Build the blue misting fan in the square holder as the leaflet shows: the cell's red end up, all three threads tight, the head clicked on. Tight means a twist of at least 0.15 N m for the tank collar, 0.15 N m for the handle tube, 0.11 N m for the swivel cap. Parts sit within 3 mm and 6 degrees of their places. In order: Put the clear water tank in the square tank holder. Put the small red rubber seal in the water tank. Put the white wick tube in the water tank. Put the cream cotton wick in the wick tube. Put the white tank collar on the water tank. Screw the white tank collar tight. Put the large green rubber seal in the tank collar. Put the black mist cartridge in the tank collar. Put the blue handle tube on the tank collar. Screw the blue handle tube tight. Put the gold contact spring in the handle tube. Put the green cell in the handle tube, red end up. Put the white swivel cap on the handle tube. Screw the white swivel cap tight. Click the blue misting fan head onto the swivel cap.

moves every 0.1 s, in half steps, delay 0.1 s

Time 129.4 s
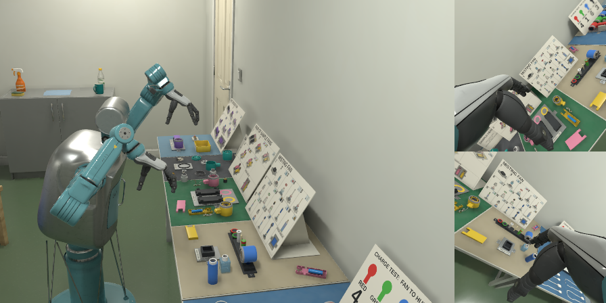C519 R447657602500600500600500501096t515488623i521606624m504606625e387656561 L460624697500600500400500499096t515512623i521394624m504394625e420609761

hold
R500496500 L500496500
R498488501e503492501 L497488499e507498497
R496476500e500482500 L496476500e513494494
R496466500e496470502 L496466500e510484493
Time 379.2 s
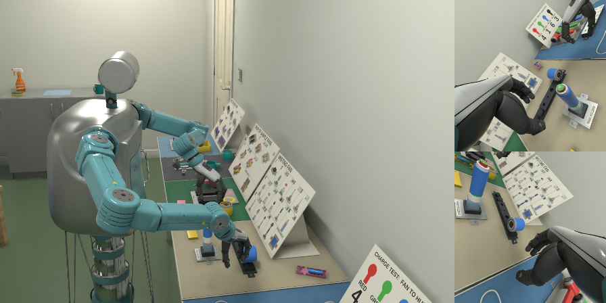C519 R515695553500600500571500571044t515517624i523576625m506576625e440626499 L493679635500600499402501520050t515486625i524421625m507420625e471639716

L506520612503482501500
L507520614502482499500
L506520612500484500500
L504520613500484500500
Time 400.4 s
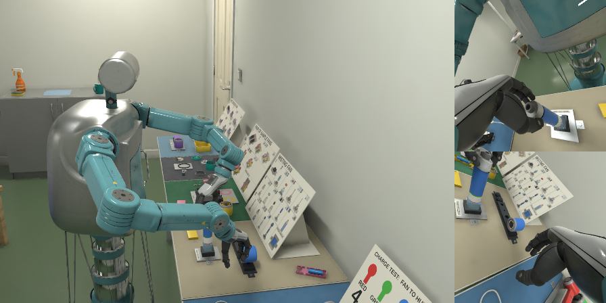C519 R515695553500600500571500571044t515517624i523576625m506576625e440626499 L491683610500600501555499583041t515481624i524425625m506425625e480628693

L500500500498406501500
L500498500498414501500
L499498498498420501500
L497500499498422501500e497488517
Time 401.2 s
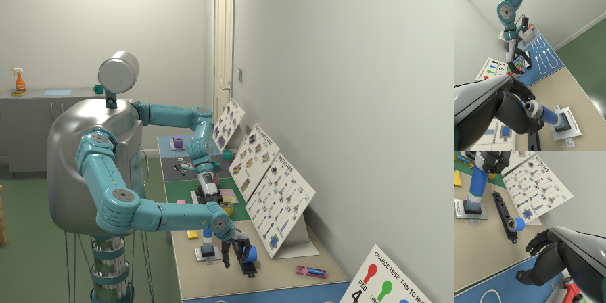C519 R515695553500600500571500571044t515517624i523576625m506576625e440626499 L491683610499600500438499578040t515481624i524425625m507426625e479625702

L502498499499396498500
L500500500500396500500e503530417
L500500500500410500500
L502500499502448499500
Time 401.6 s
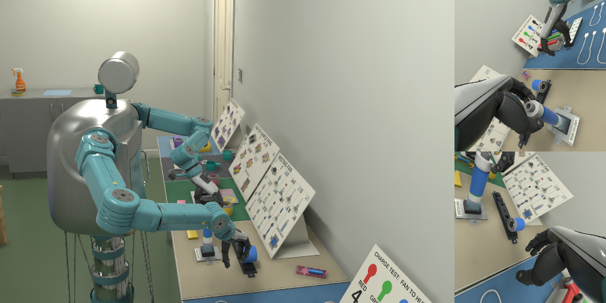C519 R515695552500600500571500571044t515517624i523576625m506576625e440626499 L491682610499600499402500519040t515481624i524425625m507426625e480632688

L500500500
hold
hold
Lt501498500i500501500m500501500
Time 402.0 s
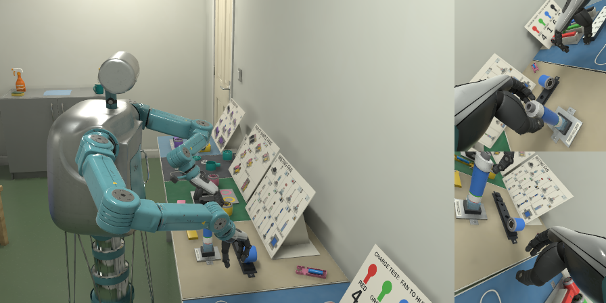C519 R515695552500600500571500571044t515517624i523576625m506576625e440626499 L491682610500600499401500511040t515481624i524425625m507426625e480632685

L500500500500502500500t501493500i500507500m500506500
L500500500500508500500t501499500i500502500m500501500
L501500502500514500500t501489498i500505499m499504499
L500500500500532500500t500499500i500502500m500501500
L500502500500550500500t500497500i500504500m500504500
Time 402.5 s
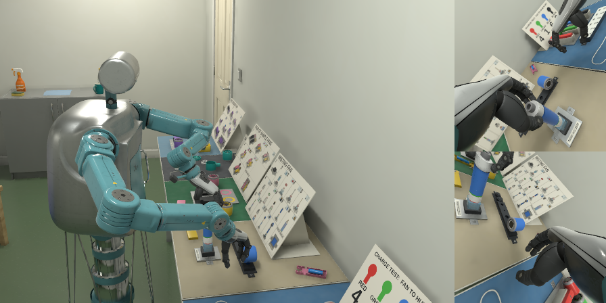C519 R515695552500600500571500571044t515517624i523576625m506576625e440626499 L491682610500600500402500519030t516475624i524430625m506429624e480632689

L500502500500574500500t499501500i500500501m500500501e500476562
L500502500500594500500t501482495i499507498m500507498
L500500500500602500500t503466487i498515495m499514494
L501500502501602502500t504460482i498520493m499519492
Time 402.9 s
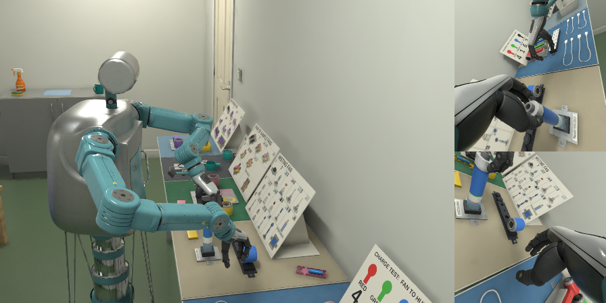C519 R515695553500600500571500571044t515517624i523576625m506576625e440626499 L491683610500600501428499569027t516473623i523432625m506431625e479626701

L500500500499594503500m499519492e502448523
L502500499498582501500t503461482i498521493m500521491
L502498499498576501500t503462482
L502498499498576501500
